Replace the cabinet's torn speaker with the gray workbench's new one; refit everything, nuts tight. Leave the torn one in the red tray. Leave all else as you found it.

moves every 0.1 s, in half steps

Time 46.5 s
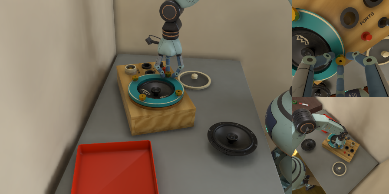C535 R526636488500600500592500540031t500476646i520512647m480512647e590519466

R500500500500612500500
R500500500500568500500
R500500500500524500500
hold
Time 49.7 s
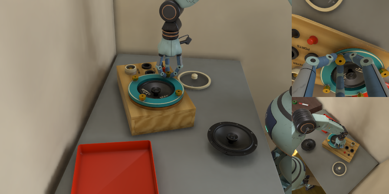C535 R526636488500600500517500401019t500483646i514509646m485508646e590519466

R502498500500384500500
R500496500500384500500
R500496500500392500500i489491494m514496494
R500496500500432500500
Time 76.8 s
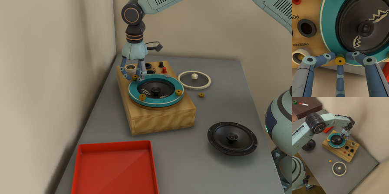C535 R494636481500600500452500412030t500477646i520512647m480511646e572538464

R500500500500616500500t500499500
R500500500500618500500
R500500500500618500500
R500500500500618500500
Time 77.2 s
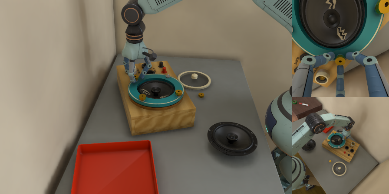C535 R494636481500600500401500483031t500476646i520512646m480512646e572538464

R500500500498616500500
R500500500498616500500
R500500500500616500500
R500500500500616500500
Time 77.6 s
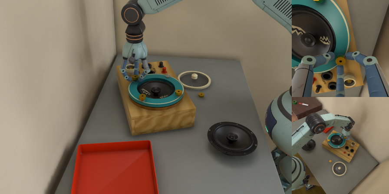C535 R494636481500600500424500565031t500476646i520512646m480512646e572538464

R500500500500618500500
R500500500500620500500
R500500500500618500500
R500500500500616500500
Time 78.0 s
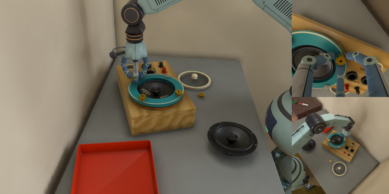C535 R494636481500600500505500600031t500476646i520512646m480512646e572538464

R500500500500618500500
R500500500500616500500
R500500500500618500500
R500500500500618500500
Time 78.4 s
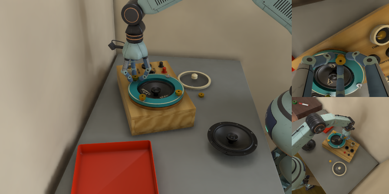C535 R494636481500600500580500559031t500476646i520512646m480512646e572538464

R500500500500618500500
R500500500500610500500
R500500500500566500500
R500500500500524500500
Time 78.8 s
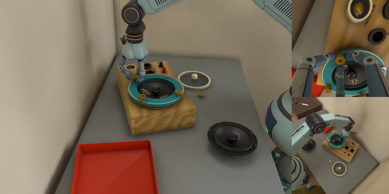C535 R494636481500600500600500500031t500476646i520512646m480512646e572538464

hold
hold
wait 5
Rt500504500i496497500m504498500
R500500500500498500500
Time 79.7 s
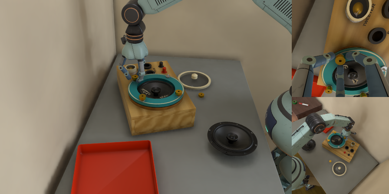C535 R494636481500600500600500499030t500477646i519512646m480511646e572538464

R500500500500492500500t500504500i496497500m504498500
R500500500500482500500t500504500i496497500m504498500
R500500500500444500500t500504500i496497500m504498500
R500500500500404500500t500499500i499499500m501500500
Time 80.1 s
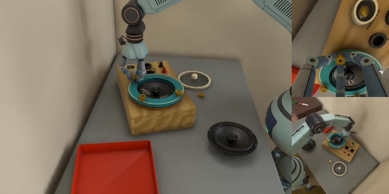C535 R494636481500600500598500521021t500481647i516509647m484509647e572538464

R500502500500386500500t500503498i495496497m505497497
R500502500500382500500t500507496i490494494m510495494
R500500498500382500500t500510496i487492493m512493494
R500500498500382500500m511494494
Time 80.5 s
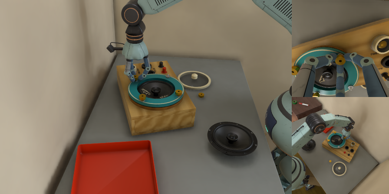C535 R495636481500600500546500589019t500482646i515510646m485508646e572538464

R500500498500384500500t500508497
R500500498500382500500i489491493m512494494
R500500498500380500500
R500500498500384500500
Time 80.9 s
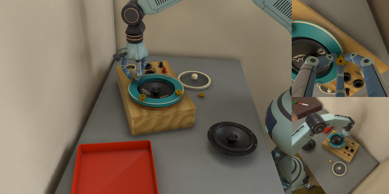C535 R494636481500600500460500592019t500483646i514510646m485508646e572538464

R500500498500382500500
R500500498500382500500
R500500498500382500500
R500500498500384500500
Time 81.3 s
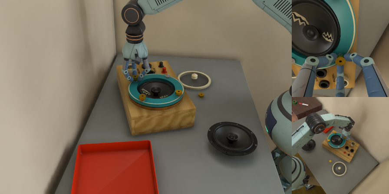C535 R494636481500600500404499527019t500483646i514510646m485508646e572538464

R502500498500382498500
R502500498500382498500i490490494m513495494
R502500498500384500500
R502500498500384500500
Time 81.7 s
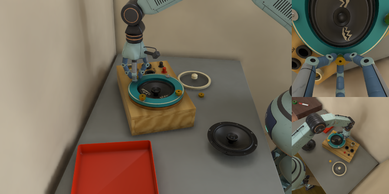C535 R494636481500600500418500442019t500483646i514509646m485509646e572538464

R502500498500382500500
R502500498500382500500
R502500498500382500500
R502500500500382498500
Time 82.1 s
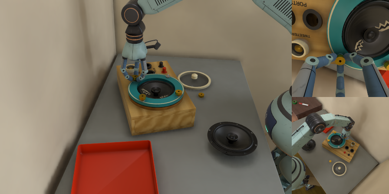C535 R494636481499600500495500400019t500482646i515509646m485508646e572538464

R502500500500386498500
R502500500500382500500
R502500500500382500500
R502500500500390500500
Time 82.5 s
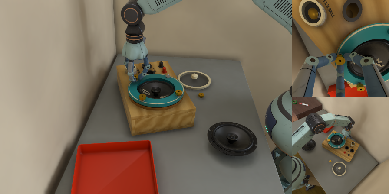C535 R494636481500600500574500433019t500482646i515508646m486508646e571539464

R502500500500432500500
hold
R500500502500496500500
Rt500509496m511496495
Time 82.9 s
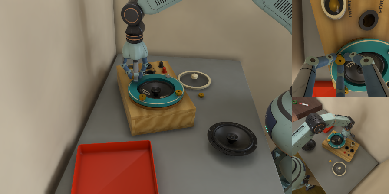C535 R494636481500600500591500459019t500482646i515508646m486508646e572538464

hold
R500502500500502500500t500507497i491494496m508496496
R500502500500506500500t500502499i497498499m503499499
R500500500500516500500t500499500i501500500m499500500
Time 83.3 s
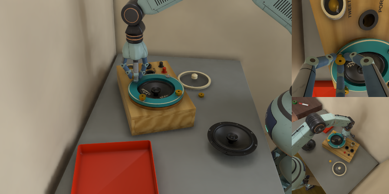C535 R494636481500600500590500457019t500482646i516509647m485509646e572538464

R500500502500554500500t500497500i503501500m497501500
R500502502500596500500t500496500i503502500m497502500
R500502500500616500500
R500500500500616500500t500499500i502502500m498501500
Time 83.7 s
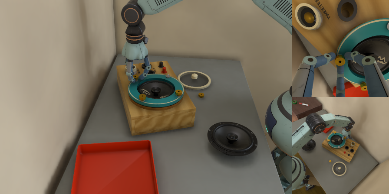C535 R494636481500600500549500413027t500477646i519510647m482510646e572539464

R500498500500618500500m498501500
R500500500500620500500t500499500m498501500
R500500500500618500500
R500500500500616500500
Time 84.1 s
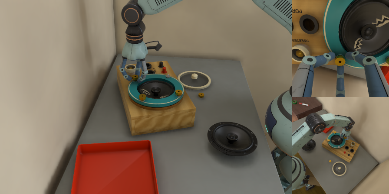C535 R494636481500600500462500407030t500477646i520511647m480511646e572538464

R500500500500616500500
R500500500500616500500
R500500500500616500500
R500500500500616500500
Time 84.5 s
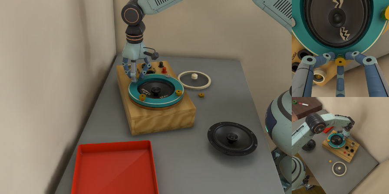C535 R494636481500600500404500471030t500476646i520511647m480512646e572538464

R500500500500618500500
R500500500500618500500
R500500500500620500500
R500500500500620500500
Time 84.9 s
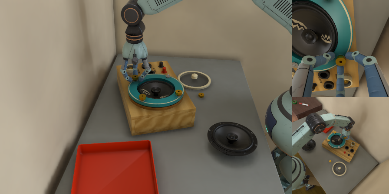C535 R494636481500600500418500557030t500476646i520511647m480512646e571539464

R500500500500616500500
R500500500500616502500
R500500500500616502500
R500500500500618500500
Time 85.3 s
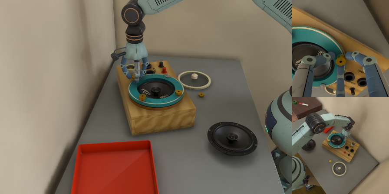C535 R494636481500600500493500600030t500476646i520511647m480512646e572538464

R500500500500616500500
R500500500500618500500
R500500500500618500500
R500500500500616500500
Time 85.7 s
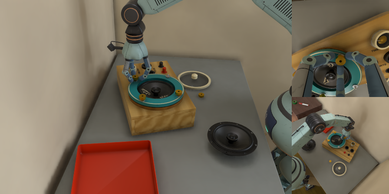C535 R494636481500600500574500568030t500476646i520511647m480512646e572538464

R500500500500616500500
R500500500500610500500
R500500500500568500500
R500500500500524500500
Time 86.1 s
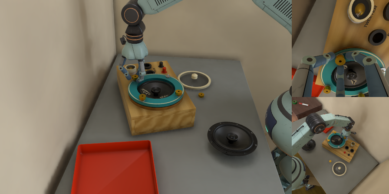C535 R494636481500600500600500501030t500476646i520511647m480512646e572538464

hold
hold
R500500500500498500500t500504500i495498500m504498500
R500500500500496500500
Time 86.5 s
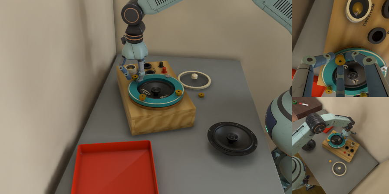C535 R494636481500600500600500499029t500477646i519511647m481511646e572538464

R500500500500492500500t500504500i495497500m504498500
R500500500500482500500t500504500i495497500m504498500
R500500498500444500500t500499500i500500499m504498500
R500500498500404500500t500501500i498498499m501499500
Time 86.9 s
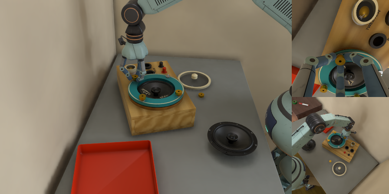C535 R494636481500600500598500522022t500480647i516510648m485509647e572538464

R500500500500388500500t500505498i493495496m505497497
R500500500500382500500t500509497i488492494m509495495
R500500500500384500500t500509496i486491493m512494494
R498500500500380500500
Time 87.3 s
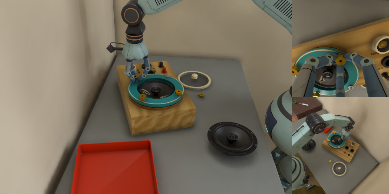C535 R495636481500600500546500589019t500483646i515510647m485507646e572538464

R500500500500382500500i487490493
R500498498500382500500
R500498498500384500500m512496494
R500500498498382500500
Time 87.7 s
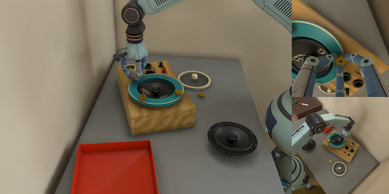C535 R494636481500600500460500592018t500483646i514511647m485507646e572538464

R500500498498384500500
R500498498500384500500
R500498498500382500500
R500500496500382500500
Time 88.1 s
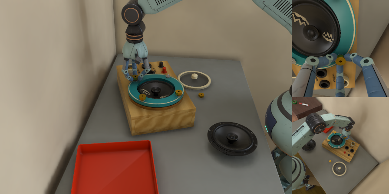C535 R494636481500600500404500527019t500483646i514511647m485507646e572538464

R500498496500382500500
R502498498500382500500
R502500498500382500500i489490493m514497494
R502498498500384500500
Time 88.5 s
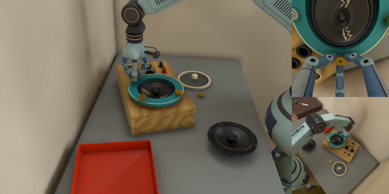C535 R494636481499600500419499441019t500483646i514510647m485507646e572538464

R502498498500384498500
R502498498500382498500
R502498498500382500500
R504498498500384500500
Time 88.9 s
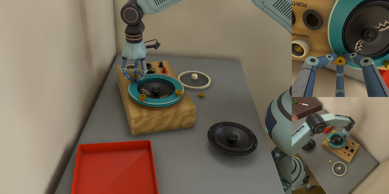C535 R494636481500600500495500400019t500482646i514510647m485507646e571539464

R504498500500382500500
R502498500500384500500
R502496500500382500500
R502494500500392500500
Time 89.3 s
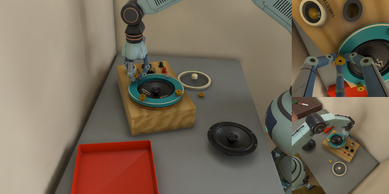C535 R494636481500600500575500433019t500482646i515509647m485507646e571539464

R502494500500432500500
hold
hold
R500496502500500502500
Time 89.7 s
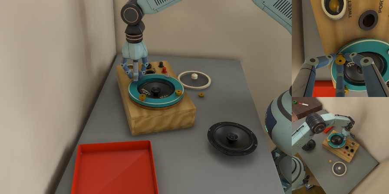C535 R494635481501600500591500458019t500482646i515509647m486507646e572538464

hold
hold
R500500500
hold
hold
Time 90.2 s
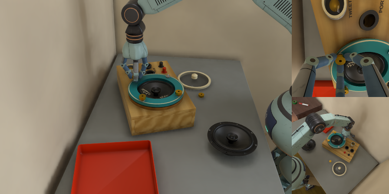C535 R494636481500600500591500458019t500482646i515509647m486508646e572538464

hold
R502496502500504500500t500507497i488492494m510498495
R502496502500516500500t500503499i495497498m504499498
R500496502500554500500t500499500i501500500m499500500
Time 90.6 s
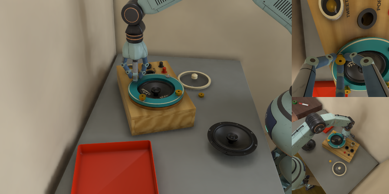C535 R494635481500600500586500449020t500481646i515510647m485508646e572538464

R502496500500594500500t500497500i502501500m498501500
R502498500500612500500t500496500i504502500m497502500
R500502500500612500500
R500504500500612500500t500499500
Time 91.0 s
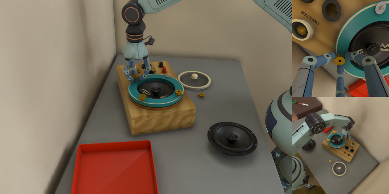C535 R494635481500600500520500402028t500477646i519511647m482510646e572538464

R500502500500612500500
R500500500500616500500m498501500
R500500500498606500500t500499500i501500499
R500502500498564500500m498501500
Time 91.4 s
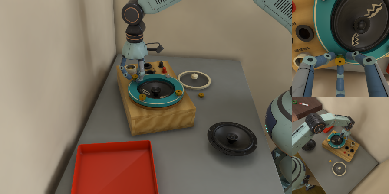C535 R494635481500600500444500417030t500477646i520512647m481511646e572538464

hold
R500500500500504500500
hold
hold
R500500500500498500500t500505500i496498500m504498500
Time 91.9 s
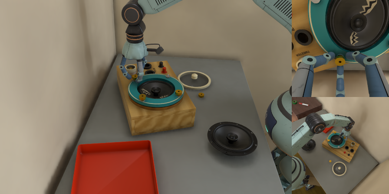C535 R494636481500600500440500420031t500477646i521512646m480511646e572538464

R500500500500496500500
R500500500500492500500t500505500i496498500m504498500
R500500500500482500500t500505500i496498500m504498500
R500500500500446500500t500499500i496498500m500501500
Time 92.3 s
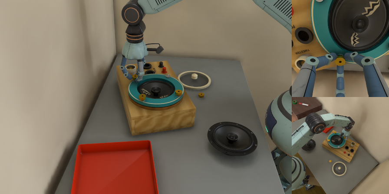C535 R494636481500600500447500415022t500482647i516509646m483510647e572538464

R500500498500408500500t500499500i496498500m500501500
R500500498500392500500t500504498i498498498m505498498
R500500500500388500500t500509497i494495496m509494496
R498498502500386500500t500513495i490493494m513492494
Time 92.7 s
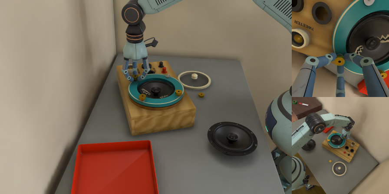C535 R495636481500600500521500402020t500481647i514509646m485510646e572538464

R500498500500388500500
R500498500500388500500i490492494
R500496500500394500500
R500496500500436500500m510491494
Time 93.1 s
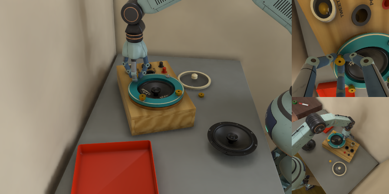C535 R494635481500600500586499449018t500482647i514509646m486510646e572538464

hold
R500500500t500510496i492494496m508492496
R500500500500500502500t500508497i494495497m506493497
hold
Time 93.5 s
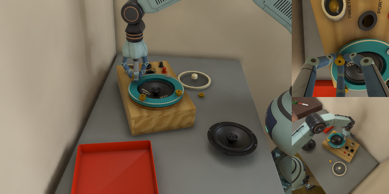C535 R494635481500600500591500458019t500482647i514509646m486509646e572538464

R500500500t500509496
R500498500m507494496
R500490500
R502480500500504500500
